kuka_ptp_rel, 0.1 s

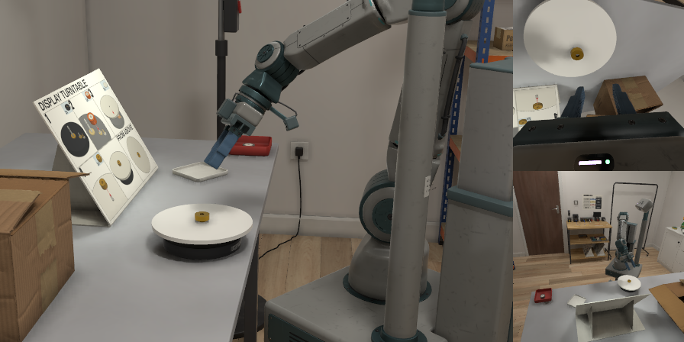R joints -33 -15 -18 135 40 47 115, 352 180 183, 16 59 -79, -83 51 21, 46. Torso joints 330. Base. Camera -662 1036 580, 69 -66 -30, -69 -73 2

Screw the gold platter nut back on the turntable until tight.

END
